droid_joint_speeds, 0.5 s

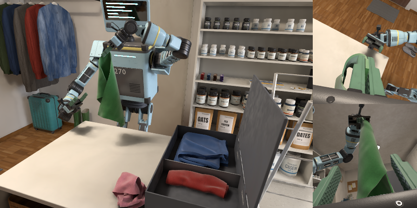R joints 41 29 -49 70 6 81 -122, 457 -133 1055, 2 69 73, 100 -3 1, 81. L joints 123 39 -83 97 -59 64 -10, 463 52 1325, 19 -68 -70, -96 -29 2, 3. Torso joints 507. Base. Camera 1455 673 1467, -89 -28 -35, -31 95 4

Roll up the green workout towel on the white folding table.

[0.00, 0.00, 0.00, 0.00, 0.00, 0.00, 0.00, 0.27, -0.38, 0.13, 0.26, 0.00, 0.27, -0.20, -0.55, 0.99, 0.000, 0.000, 0.000, 0.000]
